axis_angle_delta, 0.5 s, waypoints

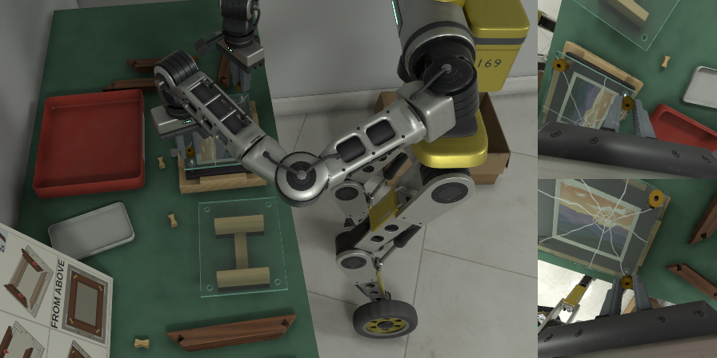R 423 -19 966, 0 1 -100, 66 -75 -1, 19. L 523 183 968, 0 0 -100, 91 41 0, 19. Base. Camera 359 918 1834, 0 -61 -80, -100 0 0

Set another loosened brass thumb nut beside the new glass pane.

right position: 1.1 -2.7 -0.1; rotation: 0.00 0.00 -1.00 39.4; gripper: 0.0
left position: -0.3 3.3 -0.5; rotation: 0.00 0.01 -1.00 49.1; gripper: 0.0
base: 0.0 0.0 0.0
